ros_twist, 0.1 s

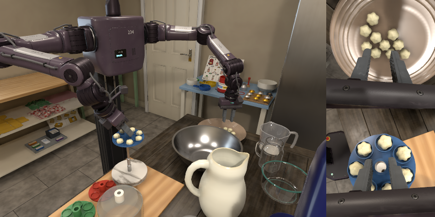R 451 -233 209, 5 53 -84, 100 -8 0, 24. L 557 327 89, 0 0 -100, -64 -76 0, 30. Base. Camera 1023 -602 618, -65 63 -43, 70 72 0

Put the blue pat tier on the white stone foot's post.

right_twist: {linear: {x: 0.005, y: -0.028, z: 0.002}, angular: {x: 0.00, y: 0.00, z: 0.06}}
right_gripper: {position: 0.018}
left_twist: {linear: {x: 0.000, y: 0.000, z: 0.000}, angular: {x: 0.00, y: 0.00, z: 0.00}}
left_gripper: {position: 0.030}
cmd_vel: {linear: {x: 0.000, y: 0.000}, angular: {z: 0.00}}
